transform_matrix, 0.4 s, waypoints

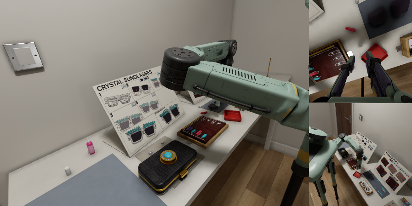R 326 -383 91, 0 0 -100, -92 -39 0, 30. Base. Camera 595 309 401, 8 -92 -39, -99 -4 -10
matrix: 0.392 -0.920 -0.001 0.326 -0.920 -0.392 -0.003 -0.383 0.002 0.002 -1.000 0.091; gripper: 0.030
base: 0.000 0.000 0.000

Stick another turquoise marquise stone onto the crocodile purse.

matrix: 0.391 -0.920 -0.001 0.325 -0.920 -0.391 -0.004 -0.383 0.003 0.002 -1.000 0.091
base: -0.020 -0.030 0.000
